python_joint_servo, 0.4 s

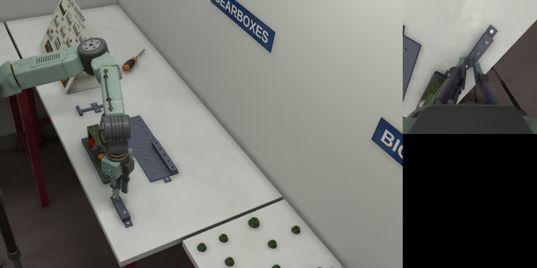R joints 30 103 89 99 -103 -89 -50, 310 -508 869, 0 1 -100, -98 -19 0, 16. Torso joints 614. Base. Camera -321 -1193 1921, 63 41 -66, 61 -79 9
arm.servo_j([0.530, 1.793, 1.551, 1.721, -1.801, -1.559, -0.869])
arm.gripper.move(0.016)
torso.move(0.614)
base.move(0.000, 0.000, 0.000)

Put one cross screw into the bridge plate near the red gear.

arm.servo_j([0.540, 1.774, 1.568, 1.719, -1.776, -1.541, -0.888])
